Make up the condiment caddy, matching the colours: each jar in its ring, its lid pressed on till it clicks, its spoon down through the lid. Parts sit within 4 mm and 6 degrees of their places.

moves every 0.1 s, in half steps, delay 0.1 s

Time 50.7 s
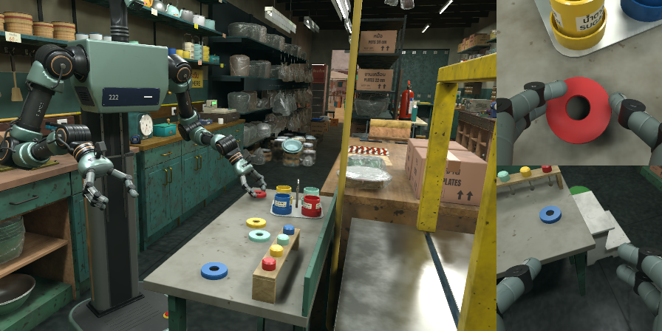C514 R418576467567558453442500419074t500454646i512545646m488545647e314564535 L514608598560574470445510417049t500537645i512481644m488461647e432558679

L529404472500508500500t500498500i500493502m500513499
L541408459500510500500t500498500i500494501m500511499
L553420447500510500500t500498500i500495501m500509499
L562430440500510500500
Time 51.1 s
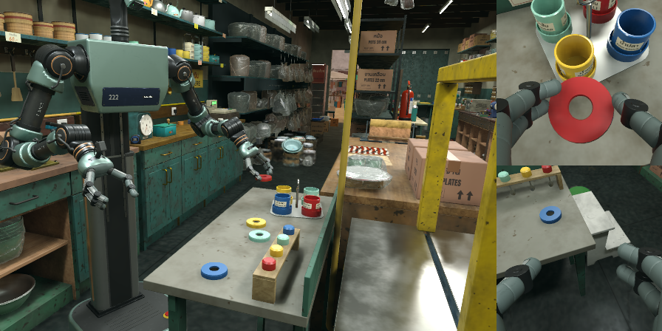C514 R418576467567558453442500419074t500454646i512545646m488545647e314564534 L518591593558574467441510420054t500540645i512475646m488463647e448553681

L565442434500508500500t500498500i500497501m500507499
L570444431499508498500
L570454431499510498500t500498500m500506499
L573462428500510500500i500499500
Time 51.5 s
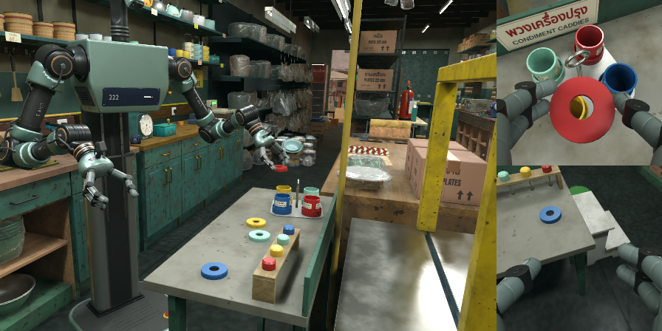C514 R418576467567558453442500419074t500454646i512545646m488545647e314564535 L534576578555575463436510424058t500542646i512471647m488464647e459558662

L573476428502508499500
L575492427500510497500
L567524436499510498500t500496500
L555554448499510498500t500495500i500501500
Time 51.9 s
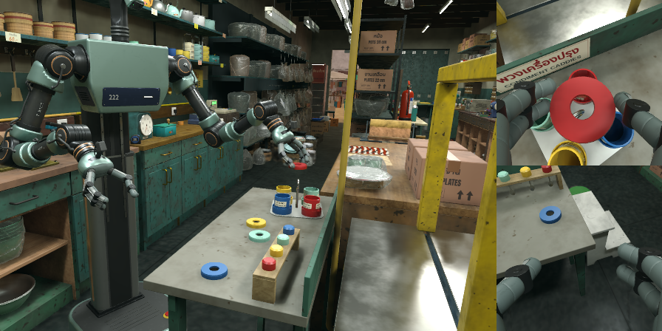C514 R418576467567558453442500419074t500454646i512545646m488545647e314564535 L550571562552575459430510429059t500543646i512470647m488464647e468558639

L539572466499510498500m500506500
L523570481499508498500
L511554494t500496500
L503530500500502500500t500497500
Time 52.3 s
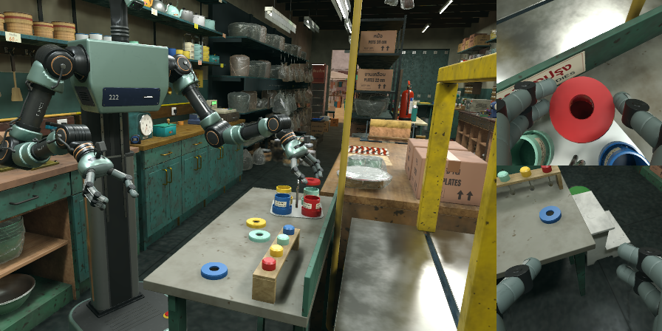C514 R418576467567558453442500419074t500454646i512545646m488545647e314564535 L559584553549574455425510435058t500542646i512470647m488464647e470556629

L498512501t500498500i500499500m500506499
L498502501
hold
hold
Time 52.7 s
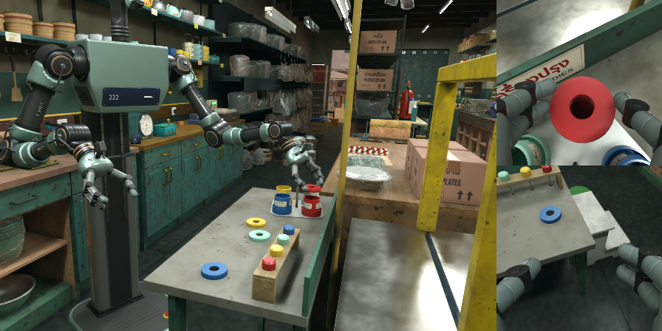C514 R418576467567558453442500419074t500454646i512545646m488545647e314564535 L559588553549574454424510435058t500543646i512470647m488464647e469557628

L501508504m500506499
L502518506502500499500t500496499i500501499
L502526506
L503524503i500501500
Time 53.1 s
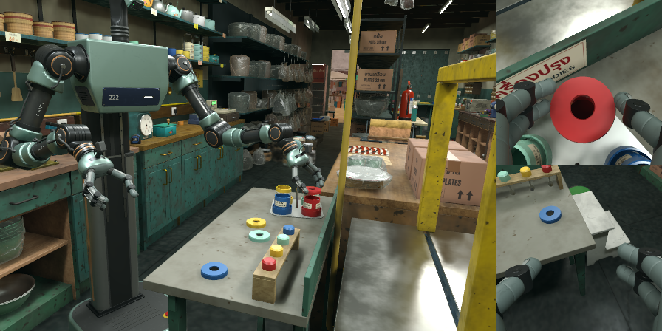C514 R418576467567558453442500419074t500454646i512545646m488545647e314564535 L560591553549575455424511435058t500543646i512470646m488465647e469557629

L503524503
L500518503t500496500
L498516501i500499500
L498514501t500497500
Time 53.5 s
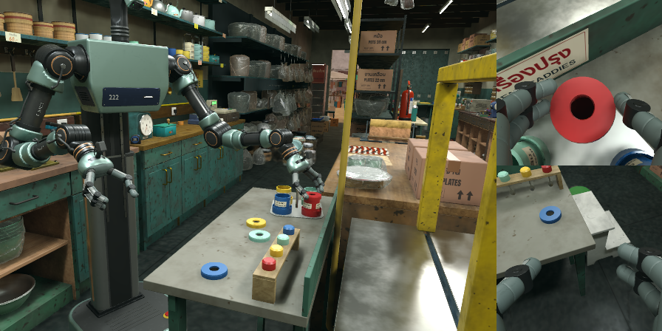C514 R418576467567558453442500419074t500454646i512545646m488545647e314564535 L560596554549575455424511435058t500543645i512471646m488465647e469557628

L498508501
hold
hold
Lt500496500
Li500501500
L497500503
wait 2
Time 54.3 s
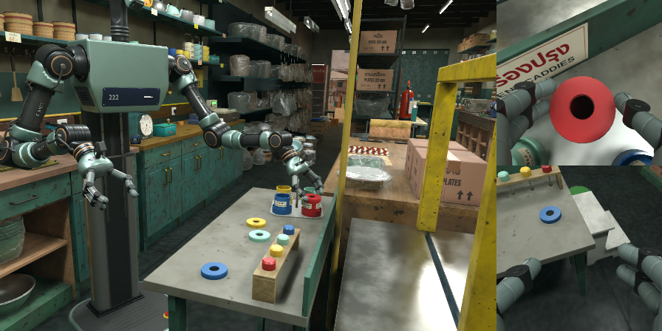C514 R418576467567558453442500419074t500454646i512545646m488545647e314564535 L560598553549575455424511435058t500543645i512470646m488464647e468557628

hold
Lt500498500m500503500
L498498501t500501500m500501500
Lt500502500i500498500m500499500
L498494501t500503500i500497500m500497500
L494482502502502499500t500504500i500495500m500496500
L491472502503504497500t500506500i500488500m500492500
L494476502t500503500i500487500
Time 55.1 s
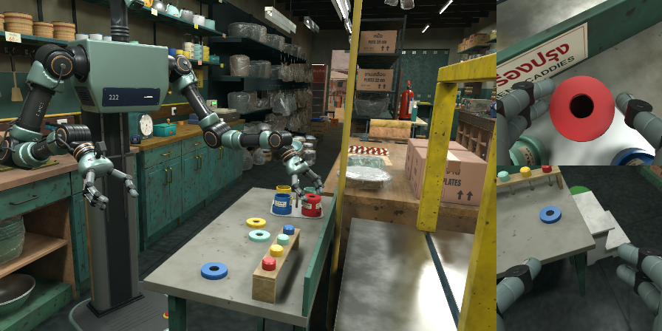C514 R418576467567558453442500419074t500454646i512545646m488545647e314564535 L560597554549575455424511436064t500546645i512468646m488461647e468557628

Lt500499500m500495499
L498496501
hold
Lt500496500i500505500m500504500
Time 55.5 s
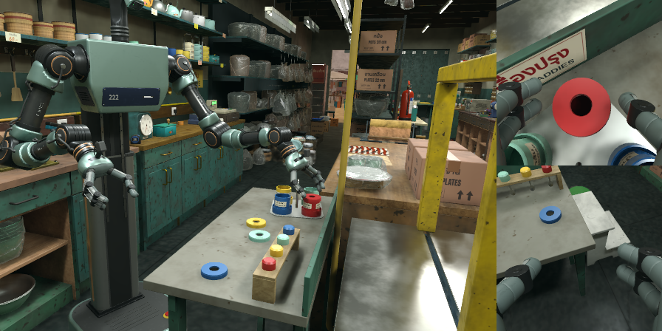C514 R418576467567558453442500419074t500454646i512545646m488545647e314564535 L559594554549575455423512437075t500547645i512456646m488455647e468557629

Lt500488500i500512500m500512500
Lt500488500i500512500m500512500
Lt500488500i500512500m500512500
Lt500492500i500506500
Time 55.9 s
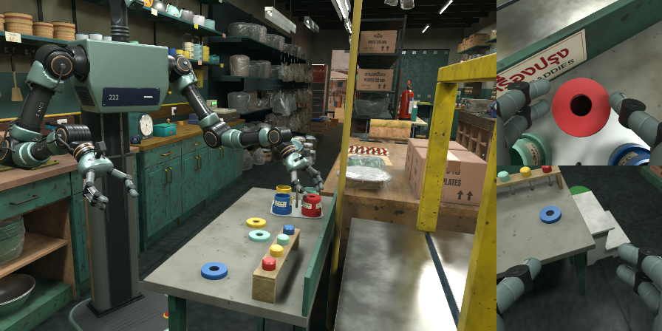C514 R418576467567558453442500419074t500454646i512545646m488545647e314564535 L559594554549575455423512437054t500536646i512466646m488465647e468557629

Lt500492498i500506499m500506499
Lt500497500i500503500m500503500
Lt500497500m500502500
Lt500487497i500510498m500510498
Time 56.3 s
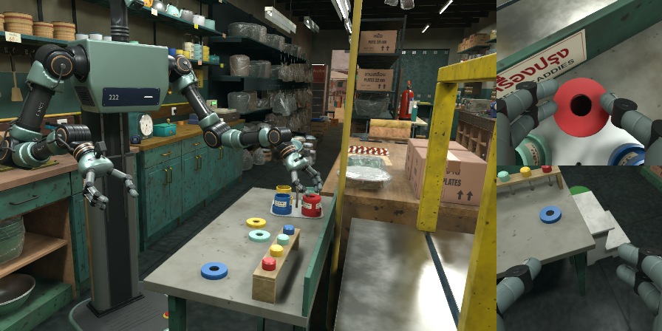C514 R418576467567558453442500419074t500454646i512545646m488545647e314564535 L559594554549575455423512437040t500529645i512472646m488471646e468557629

Lt500498500i500502500m500503500
Lt500494499i500505499m500505499
Lt500505502i500497501m500498501
hold
L497506500
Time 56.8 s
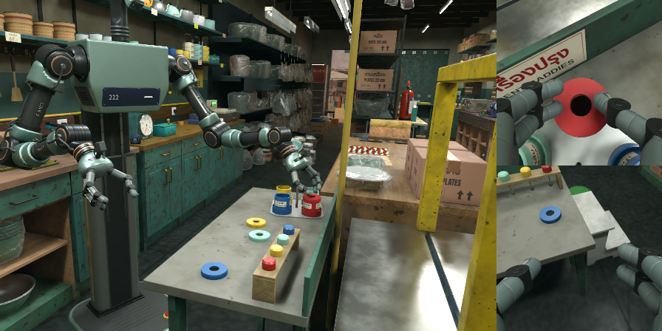C514 R418576467567558453442500419074t500454646i512545646m488545647e314564535 L559594554549575455423512437029t500522644i512477646m488477646e468557629

L497514500
L496522501
L494534502501500502500
L493546503503502503500m500500501
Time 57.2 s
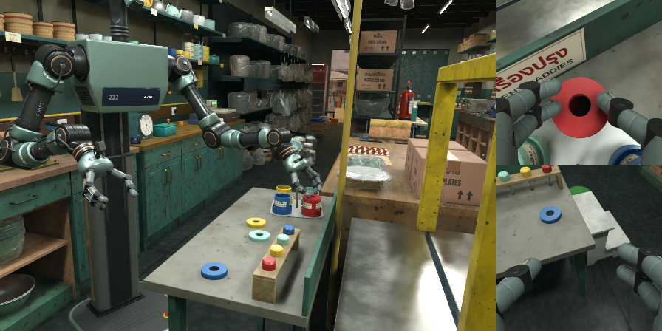C514 R418576467567558453442500419074t500454646i512545646m488545647e314564535 L559595553549574455423513437034t500526645i512475646m488475646e468558629

L493554503505502503500
L494556505502498506500t500504501
L496552508499496511500m500503501
L499536508502498512500t500507502m500505501
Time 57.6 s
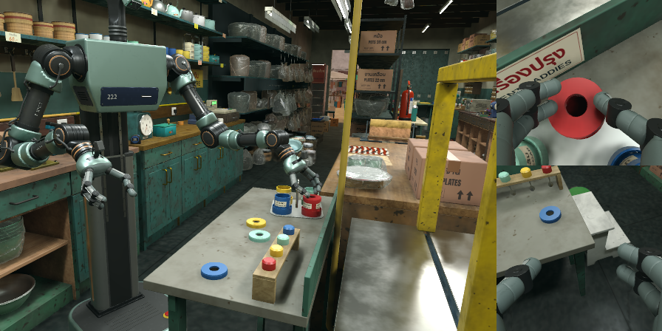C514 R417576467567557453442501419074t500454646i512545646m488545647e314564535 L558596553552572454424515437033t500523644i512475646m488471646e467558628

L501518507505500509500t500507502
L501502504t500507502m500505502
L501488504t500507502
L500486503m500503501
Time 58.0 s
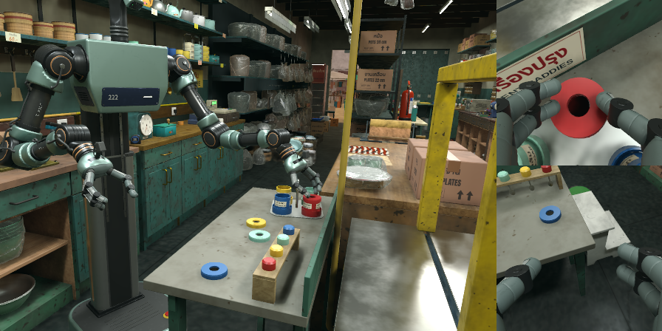C514 R418576467567558453442500419074t500454646i512545646m488545647e314564535 L559595553550574456424514437034t500526645i512475646m488474647e467558628

Lt500501500
Lt500497499m500499499
Lt500496499m500498499
L498498501
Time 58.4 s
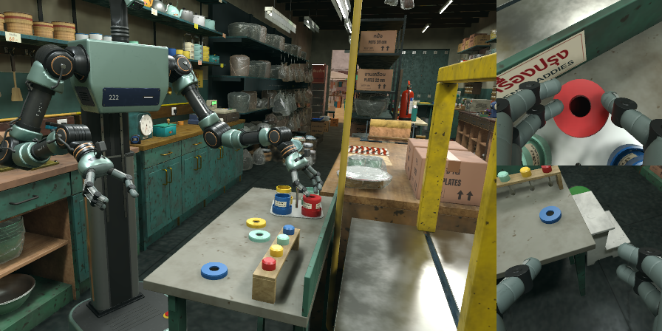C514 R418576467567558453442500419074t500454646i512545646m488545647e314564534 L559594553549575455424512437037t500530646i512475646m488477647e468557629

hold
L494486502t500508500i500491500m500490500
L487464506500502500500t500517500i500483500m500482500
L466450499497506500500t500524500i500476500m500476500
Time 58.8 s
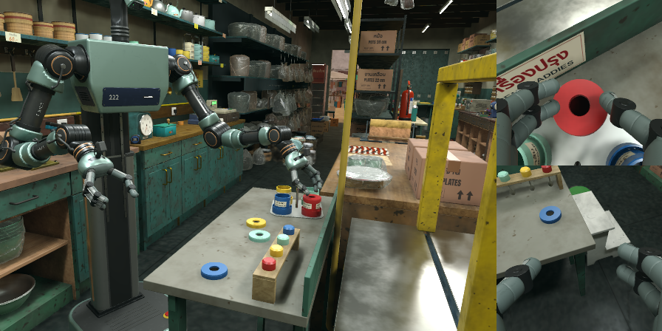C514 R418576467567558453442500419074t500454646i512545646m488545647e314564534 L559592554549575455423512437043t500531646i512471646m488471647e468557629

L439450485493512498500t500526500i500473500m500473500
L419460473492516496500t500520500i500479500m500479500
L409470463491518495500
L406488460491520495500m500495499
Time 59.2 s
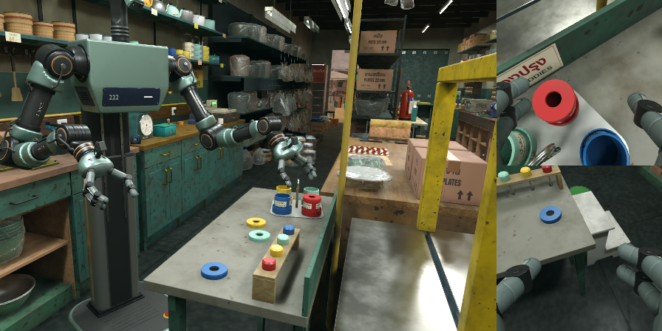C514 R418576467567558453442500419074t500454646i512545646m488545647e314564535 L545582550546572448418511444100t500559646i512442647m488442647e464560633

L409508460488520494500
L410526462488522494500
L413538465488522494500
L415546465489520496500
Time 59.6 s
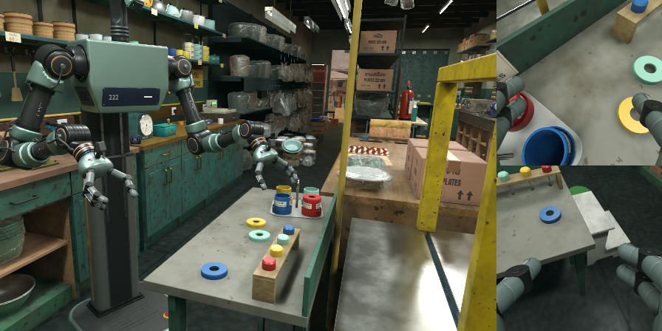C514 R418576467567558453442500419074t500454646i512545646m488545647e314564535 L526585541540565436411511456105t500562646i512439647m488439646e450567633

L422552468491518495500
L431550471491518495500
L447542479492514496500
L467528488496508498500
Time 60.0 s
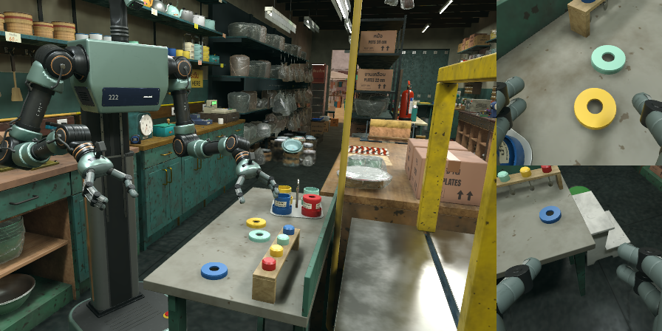C514 R418576467567558453442500419074t500454646i512545646m488545647e314564535 L510596534533559427406512467105t500562646i512439647m488439646e435570632

L485512497497504500500
hold
hold
hold
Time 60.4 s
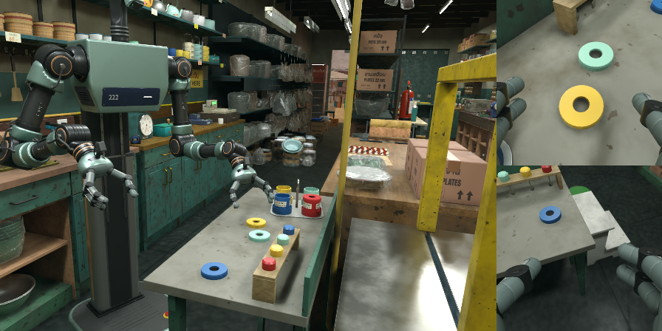C514 R418576467567558453442500419074t500454646i512545646m488545647e314564535 L507598533532558425406511469105t500562646i512439647m488439646e431570632

hold
hold
L500496500
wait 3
L502520493t500491499i500508500m500509500
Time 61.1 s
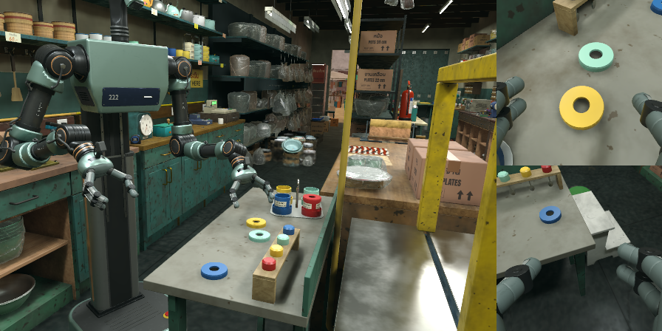C514 R418576467567558453442500419074t500454646i512545646m488545647e314564535 L507598533532558425406511469105t500562646i512439647m488439646e431570632

L506544485t500487499i500512500m500513500
L509556480502500499500i500512500m500513500
L509556480t500494500i500512500m500512500
L506542485t500496500i500512500m500512500
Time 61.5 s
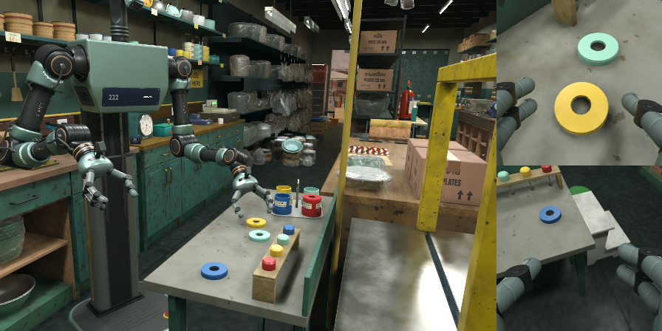C514 R418576467567558453442500419074t500454646i512545646m488545647e314564534 L509607529532558425406512469082t500550645i512451647m488452646e432570629

L504528492t500496500i500511500m500505500
L500514497t500494500i500505500m500505500
Lt500492500i500504500m500504500
Lt500500501m500503500
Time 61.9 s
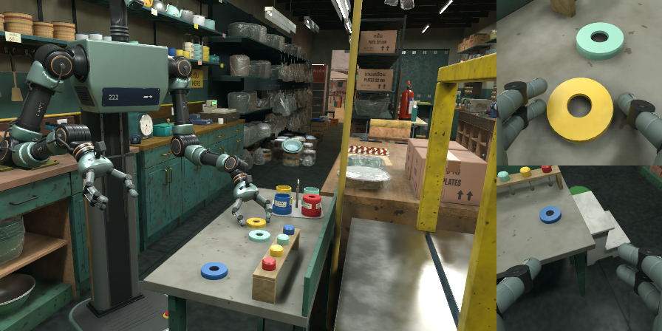C514 R418576467567558453442500419074t500454646i512545646m488545647e314564535 L509613527532558425406512469068t500546645i512461647m488460646e434570626

Lt500489500i500511499m500511499
Lt500478497i500518497m500519497
L500498503t500477496i500519496m500519497
L501478504t500484497i500509498m500515498
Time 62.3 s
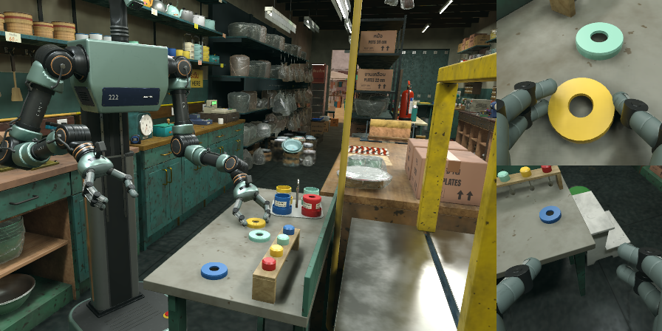C514 R418576467567558453442500419074t500454646i512545646m488545647e314564535 L509613527532558425406512469054t500540646i512474645m488463646e434570626

L503454510500498500500t500488498i500503500
L514436530500494500500t500494499i500497502m500514498
L520432551500488500500t500497500i500495502m500512499
L527432565500484500500t500498500i500494502m500511499
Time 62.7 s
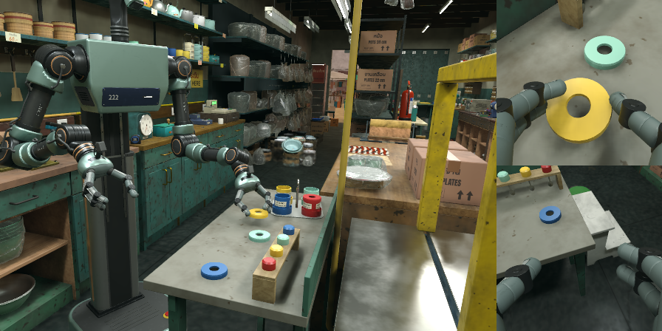C514 R418576467567558453442500419074t500454646i512545646m488545647e314564534 L511603531534558426407512466051t500538645i512479645m488462647e434570628

L532434572500484500500t500499500i500495501m500509499
L536444576500484500500i500496501m500508499
L538452579499482498500t500498500i500497500m500507499
L541462585499480498500t500498500i500497500m500506499
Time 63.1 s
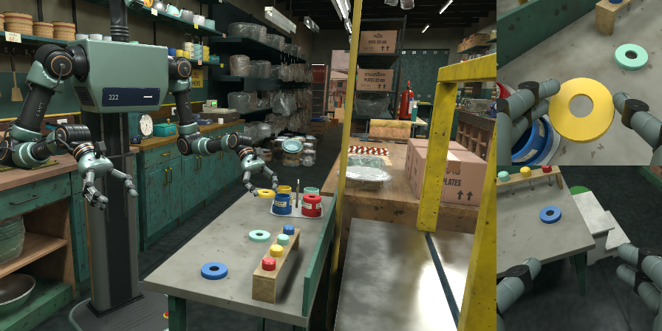C514 R418576467567558453442500419074t500454646i512545646m488545647e314564534 L519591546543559431411512455056t500541645i512473646m488464647e438570641

L540472588500480500500t500498500
L540484588500482500500t500498500
L540492588500482500500m500505500
L540502591500482500500t500498500
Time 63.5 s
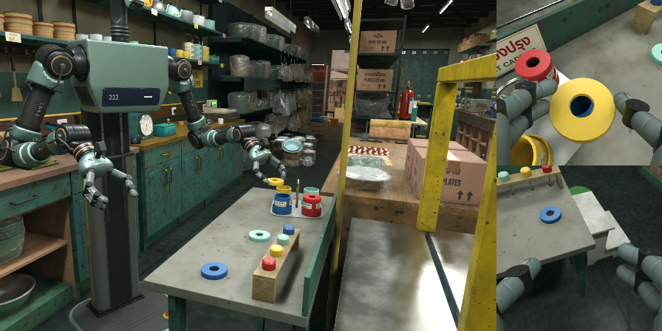C514 R418576467567558453442500419074t500454646i512545646m488545647e314564534 L528586565552558437418512444058t500542646i512471646m488464647e447564660

L539506587499482498500
L532508572499486498500
L523508554502490499500
L511504527502494499500
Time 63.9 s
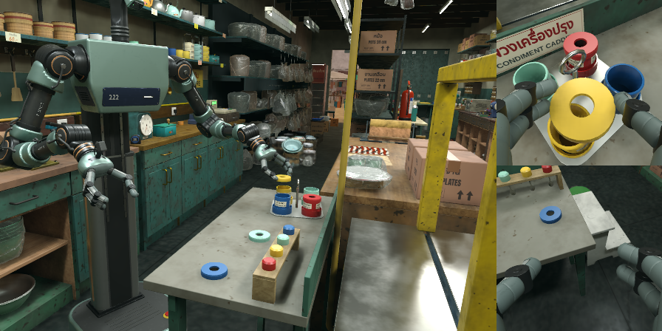C514 R418576467567558453442500419074t500454646i512545646m488545647e314564534 L536587581558558443425512435058t500543646i512471646m488464647e454553677

L503500510500496500500
L498498501
hold
hold
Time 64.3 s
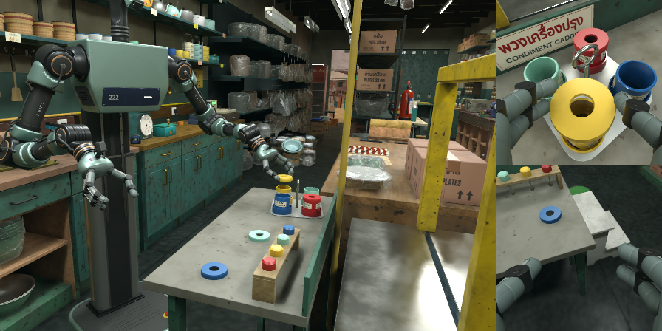C514 R418576467567558453442500419074t500454646i512545646m488545647e314564534 L537588583560558445427512433058t500543646i512471646m488464647e455550680

hold
L500518503502500499500
L501538504
L500540503
L498530501
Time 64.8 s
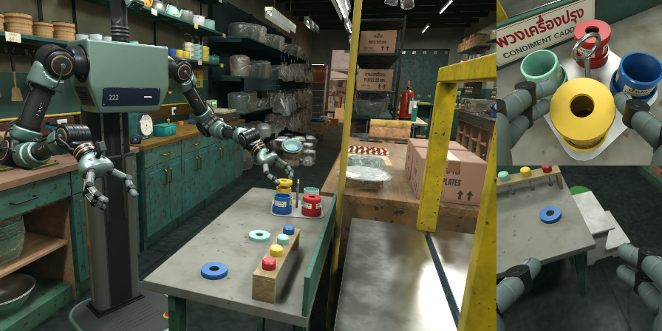C514 R418576467567558453442500419074t500454646i512545646m488545647e314564534 L537593584560558445427513433058t500543646i512471646m488464647e453553678

L498522501
L498516501
L498508501
hold
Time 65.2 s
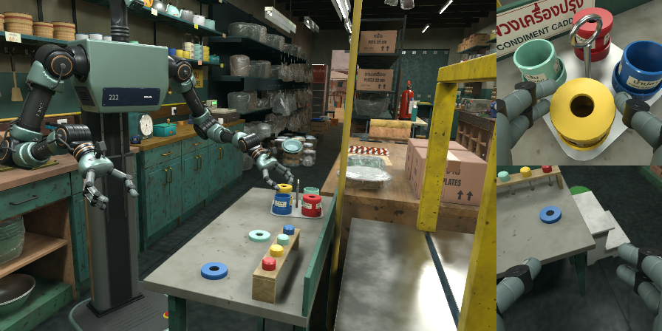C514 R418576467567558453442500419074t500454646i512545646m488545647e314564534 L537598584560558445427513433058t500543646i512471646m488464647e451555676

hold
Lt500499500m500502500
L498498501t500499500m500501500
L498496501t500502500i500498500m500498500
L498494501t500503500i500497500m500497500
L494482499503502497500t500504500i500495500m500496500
L492470499505504496500t500506500i500489500m500492500
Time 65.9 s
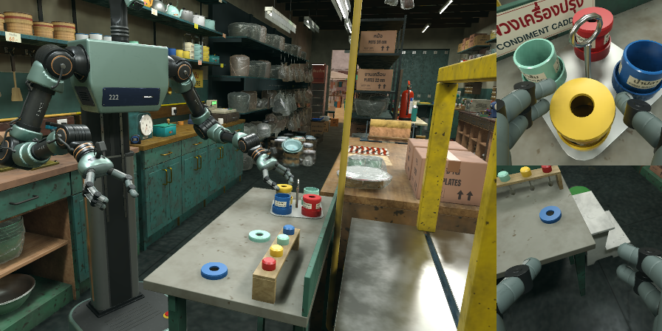C514 R418576467567558453442500419074t500454646i512545646m488545647e314564534 L537598584560558445427513433061t500544646i512470646m488463647e451555676

L493476501t500503500i500487501
Lt500499500i500489500m500495499
hold
hold
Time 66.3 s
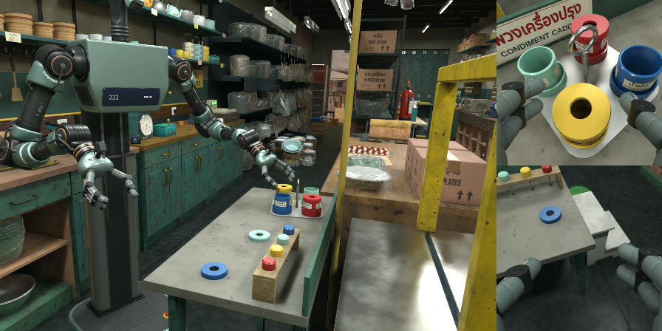C514 R418576467567558453442500419074t500454646i512545646m488545647e314564534 L536594584560559445426515435075t500548646i512457647m488455647e452554678

Lt500496500i500505500m500504500
Lt500488500i500512500m500512500
Li500512500m500512500
Lt500489500i500512500m500512500
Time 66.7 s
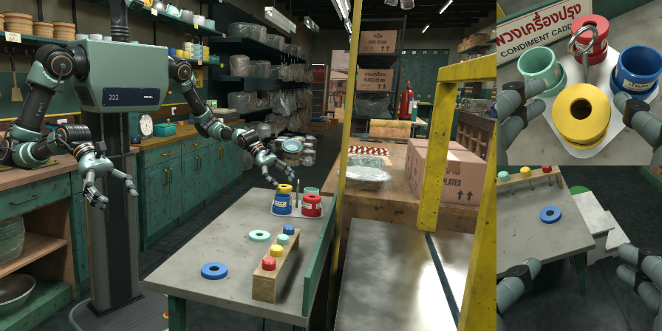C514 R418576467567558453442500419074t500454646i512545646m488545647e314564534 L536594584560558445426515435061t500540646i512462647m488461647e452554678

Lt500492500i500507500
Lt500492498i500506499m500506499
Lt500497500i500503500m500503500
Lt500494498i500504499m500504499
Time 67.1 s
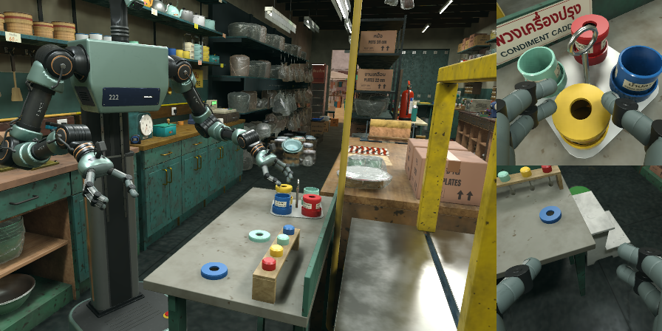C514 R418576467567558453442500419074t500454646i512545646m488545647e314564534 L536594584560558445426515435043t500530646i512471646m488470647e452554678

Lt500485496i500511498m500512498
Lt500498500i500502500m500502500
Lt500491498i500508499m500508499
Lt500506502i500496501m500497501
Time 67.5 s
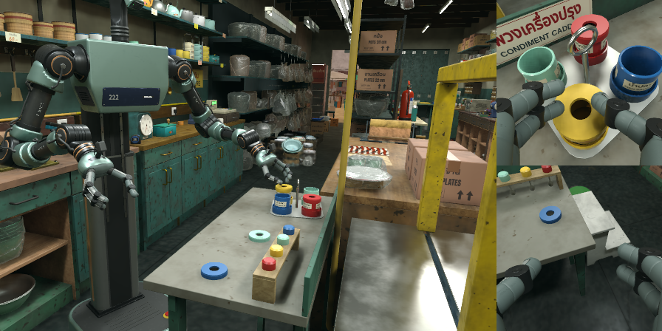C514 R418576467567558453442500419074t500454646i512545646m488545647e314564534 L536594584560558445426515435025t500520643i512478645m488478645e452554678

Lt500505502m500497501
L499506498i500495501
L499514498
L497522500498500501500
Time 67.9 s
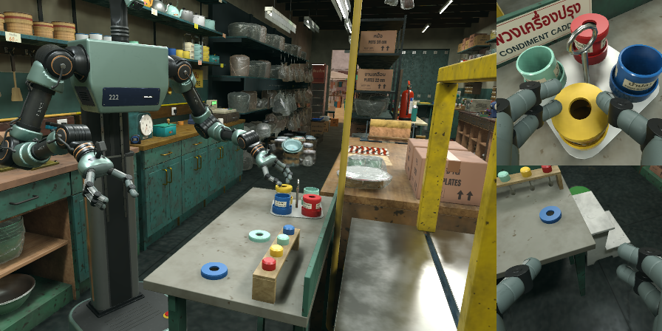C514 R418576467567558453442500419074t500454646i512545646m488545647e314564534 L536595584560558445426515435034t500526645i512475646m488475646e452554677

L494530502
L492542506503502500500t500502500
L493550508
L498552510502496509500t500504501m500505500
